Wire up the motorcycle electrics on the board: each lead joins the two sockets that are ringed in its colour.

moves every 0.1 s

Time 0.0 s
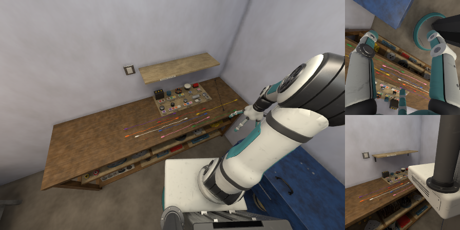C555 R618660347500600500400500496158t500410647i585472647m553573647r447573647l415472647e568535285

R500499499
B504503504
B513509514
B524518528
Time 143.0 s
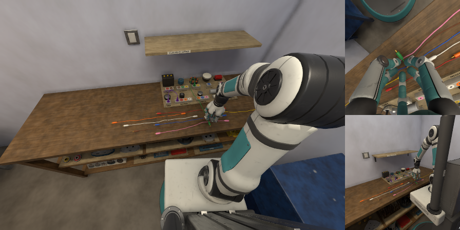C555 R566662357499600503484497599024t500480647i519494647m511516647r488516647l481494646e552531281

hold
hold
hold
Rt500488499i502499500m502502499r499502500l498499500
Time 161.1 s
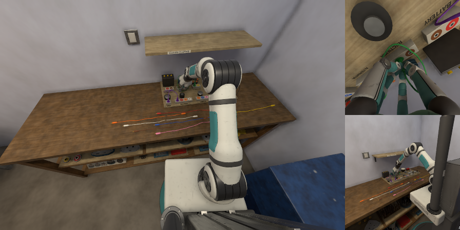C555 R523665445488584554487445583005t500490643i510499651m506509645r494508646l490498648e540558325

hold
R501500500t500518487i457512462m481473472r520472470l538511465
R501501500t500508495i475506480m490485486r511484485l522506482
Rt500495502i499498493m501500498r499501497l500499495
Rt500491504i508495496m506506502r495507501l492496499
Rt500490504i509495496m506507502r494508501l491496499
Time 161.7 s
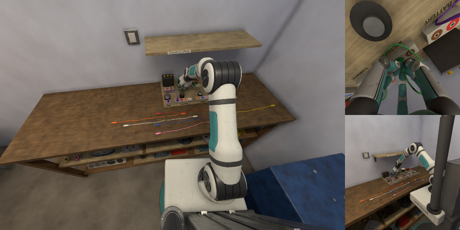C555 R523666445488583554487445582011t500486644i513497647m507511645r492511645l488496646e540559326

R502498498t500491504i509495497m506507502r495508502l491496500
R502494494t500497501i505498500m502503501r498503501l496499500
R502490489i501500501
R503487484t500502499m499499500l501501501
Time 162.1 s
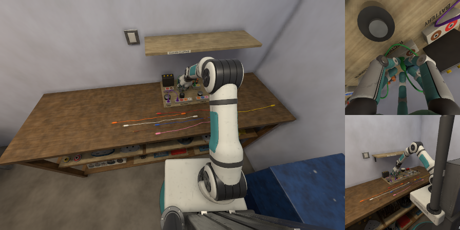C555 R523664443488583554487445582026t500479647i520493646m512517647r488517647l480494646e541556323

R504486480r501499500
R505483474
R506480468i499500500r500499500
R507476462
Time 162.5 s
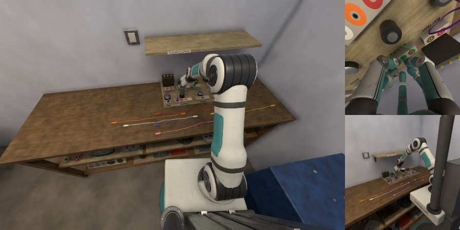C555 R525658434488583554487444582023t500480647i519494646m512516647r489516647l481494647e542548314

R508473457
R509471454
R510472454499500500500
R515478457498504502500
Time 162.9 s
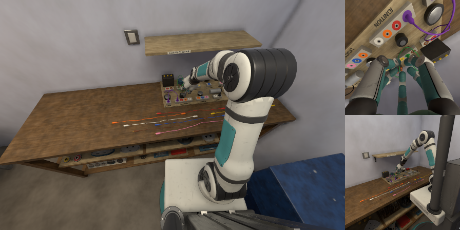C555 R528647416488583555487444582023t500481647i519494646m511516647r488516647l481494647e544536295

R521484462496508504500
R525492471494512505500
R526498480493516506500
R525501485493517507500
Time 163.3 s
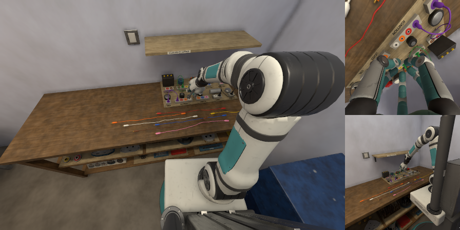C555 R539642401491586550506450586023t500481647i519494646m511516647r488516647l481494647e547532284

R524502487493517507500
R523503489493517506500
R522503490493517506500
R521503489493517505500
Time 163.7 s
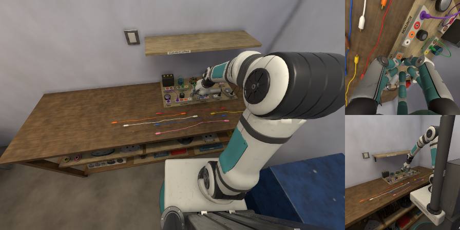C555 R548643396495590543532461586023t500481647i519494646m511516647r488516647l481494647e549532283

R520502489494517505500
R520502490494517505500
R520502490494517505500
R519503490494517504500
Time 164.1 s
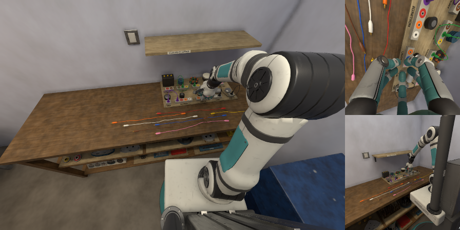C555 R557645392498594535556472578023t500481647i519494646m511516647r488516647l481494647e550532284

R519503490494517504500
R519502490494518504500
R519502490494518503500
R520503490494518503500
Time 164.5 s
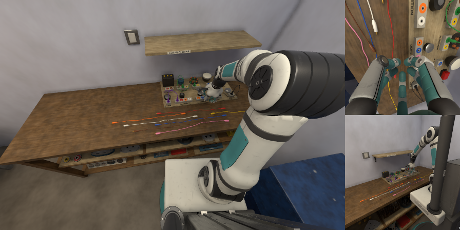C555 R565646388501596527576482562023t500481647i518494646m511516647r488516647l481494647e552532285

R520503490494518503500
R520504490494518502500
R520506489494517502500
R520510489493517502500
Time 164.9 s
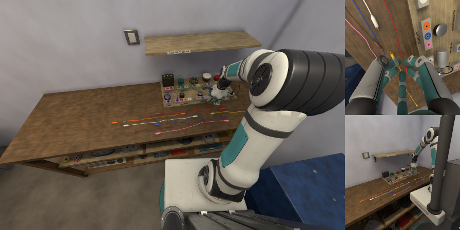C555 R574648383503598517591490541023t500481647i518494646m511516647r488516647l481494647e554533288

R518514491492517502500
R514521494491516502500
R509526496491513501500
R504526497494508500500
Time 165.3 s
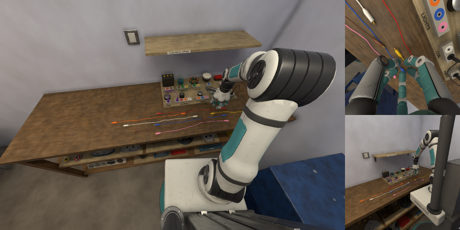C555 R579656381502600506598496522023t500481647i518494646m511516647r488516647l481494647e557537296

R501521499497503500500
R500511499
R500503499500500500500
hold
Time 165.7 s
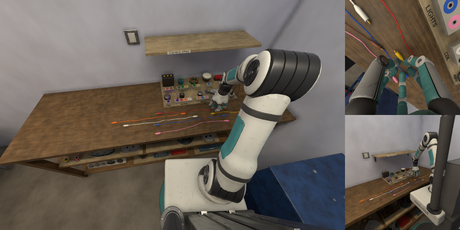C555 R580663380503600501598497517023t500481647i518494646m511516647r488516647l481494647e558539300

hold
Rt500489500i503499500m502502500r499502500l497499500
Rt500487500
Rt500486500
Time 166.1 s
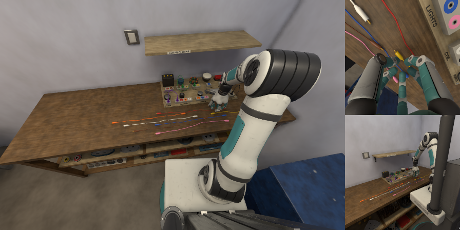C555 R580663380503600501598497517030t500473647i520493646m512517647r488517647l480494647e558539300

Rt500491500
hold
hold
Rt500499500
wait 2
Ri496502500l504501500
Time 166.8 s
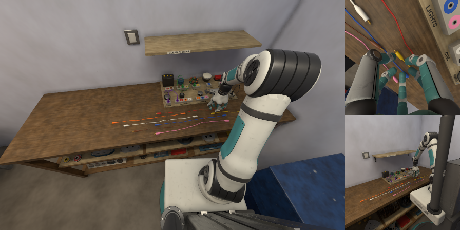C555 R580663380503600501598497517037t500464647i521493646m513518647r487518647l478493647e558539300

hold
hold
hold
Ri499500500
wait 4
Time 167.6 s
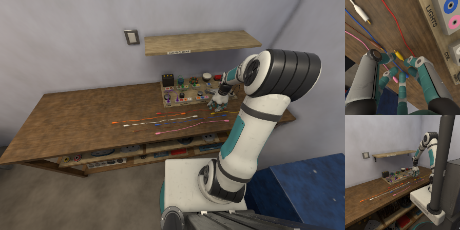C555 R580663380503600501598497517038t500464647i517494647m513518647r487518647l482494647e558539300

R501505498
R502512496
R502516495500499500500
R502517496
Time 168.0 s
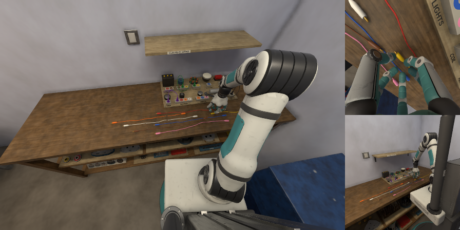C555 R580669379503600501598497518038t500464647i517494647m513518647r487518647l482494647e559540302

R502516497
R501514498
R501511498
R500508499
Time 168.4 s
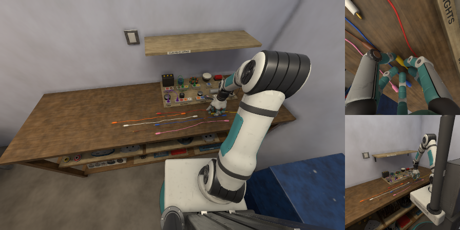C555 R581675378503600501598497518038t500464647i517494647m513518647r487518647l482494647e560542305

R500506499
R500505500
R501504500
R501503499
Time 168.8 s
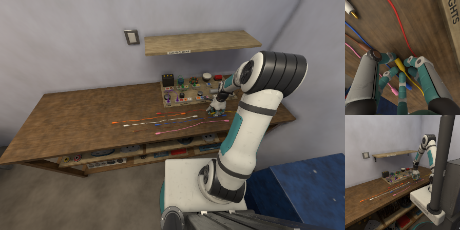C555 R581677379503600501598497518038t500463647i517494647m513518647r487518647l482494647e560543307

hold
R500500499t500501500
hold
Rt500501499
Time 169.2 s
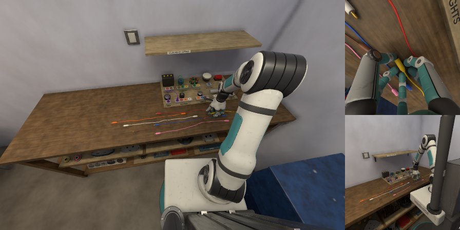C555 R581677378503600501598497518037t500464646i517494647m513518647r487518647l482494647e560543307

Ri496501500m498497500r502497500l504501500
hold
Rt500500501m498497500r502497500
Rt500499501i496501500m498497500r502497500l504501500
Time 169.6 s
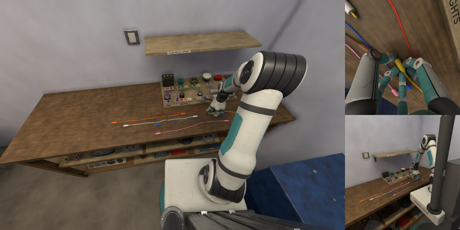C555 R581677378503600501598497518033t500464646i514495647m511515647r489515647l486495647e560543307

Rt500499502m498497500r502497500
Ri496501500m498497500r502497500l504501500
Rm498497500
Rl503501500
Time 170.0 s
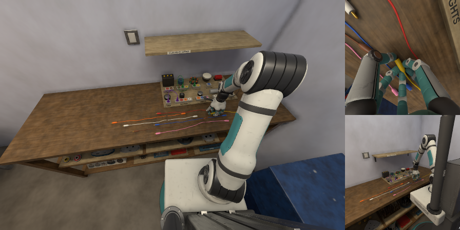C555 R581677379503600501598497518028t500464647i513496648m509512647r491512647l488496648e560543307

Rt500500499i497501500l503501500
Rt500500498
Rt500498498l504502499
Rt500499498i495501498l506502497
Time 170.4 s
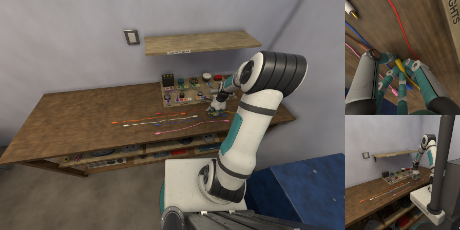C555 R581677379503600501598497518028t500463645i513496649m509512647r491512647l488496649e560543307

Rt500499499i494501497l508503496
Rt500500501i493501497m499500499
R501498499t500500502i492501497l508502496
R501494499
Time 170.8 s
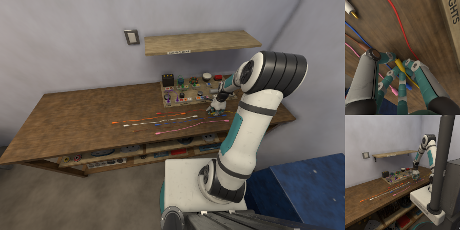C555 R581677378503600501598497518028t500463646i512497649m509512647r491512647l489497649e560543307

R500490499m498500499
R500488499i493501496m498499499
R500487499
R501487499
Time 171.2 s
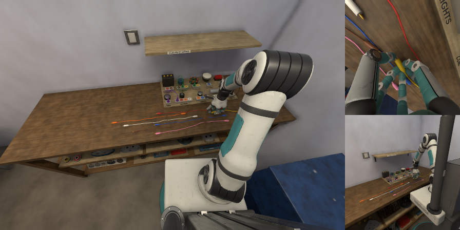C555 R581672378503600501598497518028t500463647i512497649m508512647r491512647l488497649e559542304

R500491499
R500496499
hold
hold
Rt500504502m500499500
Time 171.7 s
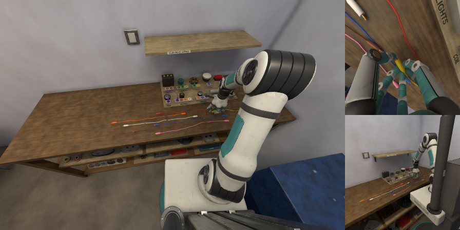C555 R581670378503600501598497518028t500463647i512497648m508512647r491512647l488497649e559541303

hold
Rt500504502m501498500
Rt500504502i492501496
Rt500504502m500498500
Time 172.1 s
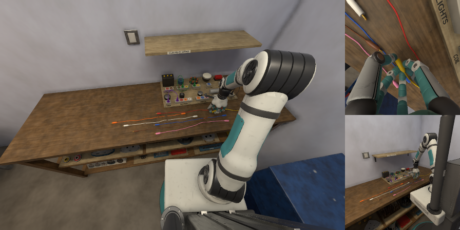C555 R581670378503600501598497518025t500467650i512497648m509511647r491512647l488497649e559541303

Rt500504502m499499500
hold
hold
hold
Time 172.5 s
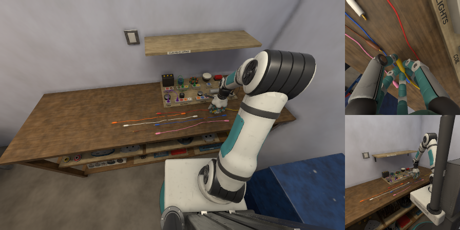C555 R581670378503600501598497518024t500469652i512497648m508511647r491512647l489498649e559541303

hold
Rt500515494m500500499
hold
Rt500516493
Rt500515492
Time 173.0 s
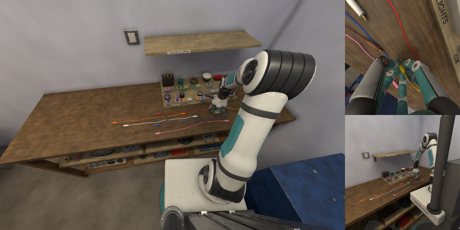C555 R581670378503600501598497518015t500482646i512498648m508512647r491512647l488498649e559541303

Rt500513492
Rt500510494l508500496
hold
Rt500488506
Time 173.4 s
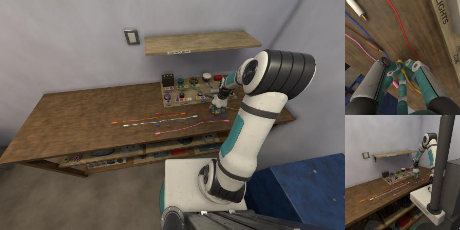C555 R581670378503600501598497518011t500490642i512498648m509512647r491513647l489499648e559541303

Rt500485507i492500496m499497499
Rt500485507i492501496
Rt500490504m500499500l508501496
Rt500501500
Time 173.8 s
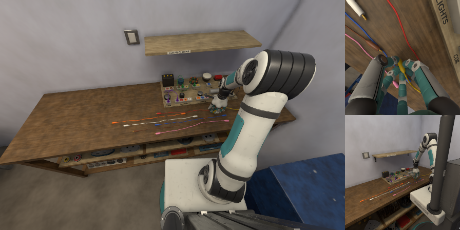C555 R581670378503600501598497518021t500473650i512497648m508512647r491512647l488498649e559541303

Rt500506498
Rt500509497i496500498m499499500r501498499l504500498
R500498499t500509498m497496500r503495499
R500495499t500508499m497495500
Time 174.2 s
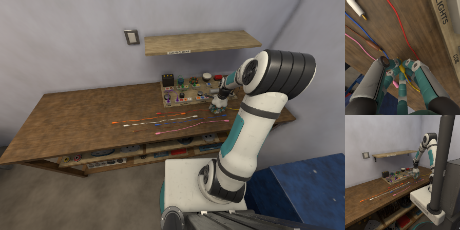C555 R581670378503600501598497518014t500482647i512497649m508511648r492511647l488497649e559541303

R500492499t500501499m498497499r503495499
R501490500t500506496i488503493m495493494r505493495l513503493
R501488500t500512492i479507486m489485487r510486488l522506486
R500486499t500519489i471510479m485479482r515480482l530510478
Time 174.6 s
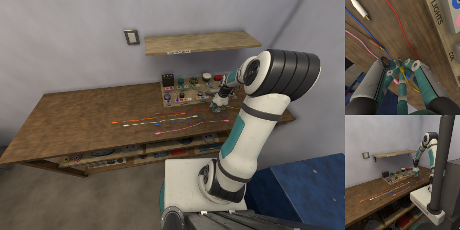C555 R581666378503600501598497518008t500485645i511497648m506509646r494509646l489497648e559540301

R500485499i471510479l530510478
R500485499t500515491i471509478
R501490499i472508480l528509479
Rm486480483
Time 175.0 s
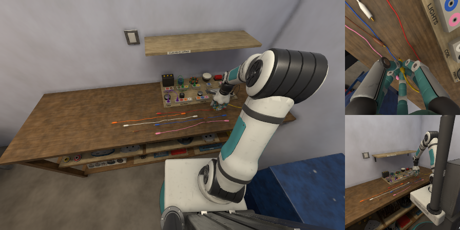C555 R581661378503600501598497518007t500486645i511497648m506509646r494509646l490498648e558538298

Ri472509479
R500499499
hold
hold
R491493497t500513493i473508481m487482485r512482485
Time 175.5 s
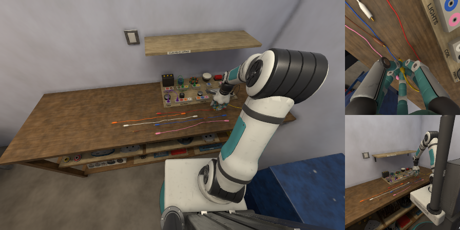C555 R581661378503600501598497518007t500486645i511497648m506509646r494509646l490498648e558538298

R479488494t500511493i475508482m488483486r511483486l526508481
R465488490t500510495i476507484m489484488r510484488l524508483
R455493487i477507485m489485489r510485489l523507484
R449495485t500509495i478507485m490486489r509486489
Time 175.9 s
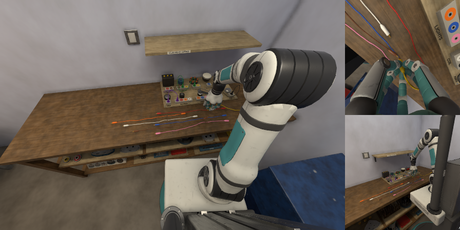C555 R564657374503600501598497518008t500486646i511497648m506509646r494509646l489497648e553535292

R447496485r509487490l522507485
R447495488t500509495
R449494493500499501500i478507486m490487490r508487490
R459492506501495502500t500508495i479507486
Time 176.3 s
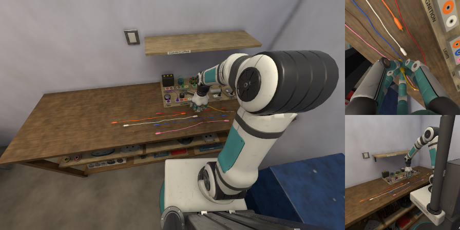C555 R542655370503600501598497519008t500486646i511497648m506509646r494509646l489497648e547533287

R472490519502491503500
R486491524503487503500m491487490r508487491
R495493523505483504500
R500493521506481503500
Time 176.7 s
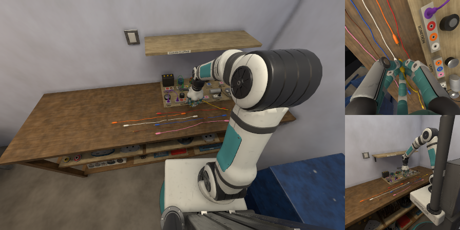C555 R536651380498600507592499540008t500486645i511497648m506509646r494509646l489497648e545534290

R502493518506481503500
R502494517506482502500
R503495516506482501500
R502495515507482501500
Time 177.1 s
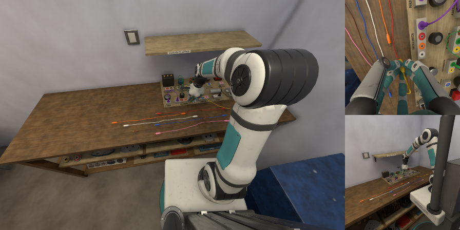C555 R536649388493599514577497563008t500486645i511497648m506509646r494509646l489497648e546535292

R502495515507482501500
R501495514507482500500
R501496514507481499500t500507496r508488491l522508485
R501496513507481498500t500510495i480506487m490487490r509487491l521506487
